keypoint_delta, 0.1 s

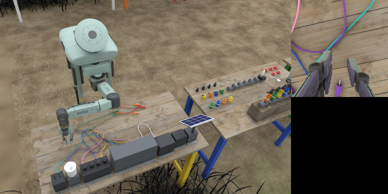R -438 1478 989, 7 98 -19, -98 3 -21, 26. Base. Camera 2399, 5 71 71, 100 -7 0

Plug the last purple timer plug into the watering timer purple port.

R492506556499500496498501506 B500500500
